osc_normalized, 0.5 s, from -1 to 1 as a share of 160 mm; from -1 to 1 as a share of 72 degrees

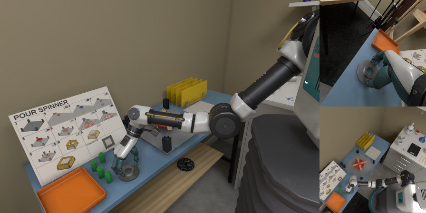R 561 -103 29, 0 0 -100, 50 87 0, 56, tips 15 11 124, 24 82 125, 6 82 125, -10 40 66, -22 39 60. Base. Camera 253 397 573, 27 -86 -44, -96 -28 -5

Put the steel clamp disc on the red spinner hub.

[0.000, 0.002, -0.039, -0.001, 0.003, -0.002, -0.10, 0.000, 0.038, 0.000, 0.000, -0.035, -0.002, -0.002, -0.036, 0.002, 0.000, 0.000, 0.000, 0.000, 0.000, 0.000, 0.000, 0.000, 0.000]
